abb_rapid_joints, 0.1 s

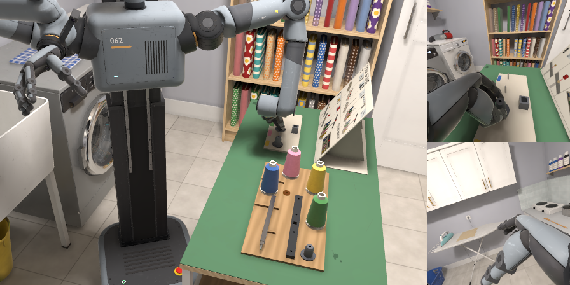R joints -33 108 63 137 -122 71 -42, 494 -224 491, 75 37 -55, 52 -85 14, 96, tips 17 -13 122, 29 106 123, 6 107 125, -18 107 121. L joints 48 110 -123 117 -119 66 44, 27 552 61, -3 54 -84, 100 1 -2, 17, tips 17 -30 123, 25 -65 124, 6 -63 124, -14 -42 56. Torso joints 726. Base. Camera 1367 -145 916, -80 25 -54, 27 96 4
T_ROB_R: MoveAbsJ [-32.9,108.2,63.0,137.1,-121.7,71.1,-41.8], vmax, fine, tool0;
T_ROB_R: g_MoveTo 96.0;
T_ROB_R: Set_thumb [16.8,-12.7,121.9];
T_ROB_R: Set_index [29.1,106.0,123.5];
T_ROB_R: Set_middle [5.6,107.0,124.6];
T_ROB_R: Set_ring [-18.0,106.8,121.1];
T_ROB_L: MoveAbsJ [47.9,110.3,-122.6,117.2,-119.4,65.6,44.1], vmax, fine, tool0;
T_ROB_L: g_MoveTo 17.5;
T_ROB_L: Set_thumb [16.9,-29.9,122.9];
T_ROB_L: Set_index [25.1,-64.5,124.0];
T_ROB_L: Set_middle [5.6,-63.2,124.1];
T_ROB_L: Set_ring [-13.5,-42.5,56.1];
Set_torso [726.1];
Set_base [0.0,0.0,0.0];

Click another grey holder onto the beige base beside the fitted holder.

T_ROB_R: MoveAbsJ [-32.8,108.4,63.0,137.0,-121.7,71.2,-41.6], vmax, fine, tool0;
T_ROB_L: MoveAbsJ [47.3,107.8,-122.8,115.4,-118.9,64.6,45.1], vmax, fine, tool0;
T_ROB_L: g_MoveTo 1.7;
T_ROB_L: Set_thumb [18.9,-50.4,115.9];
T_ROB_L: Set_index [24.1,-53.6,120.5];
T_ROB_L: Set_middle [5.6,-52.7,119.6];
T_ROB_L: Set_ring [-13.3,-42.1,56.8];
Set_base [-0.1,0.0,0.0];
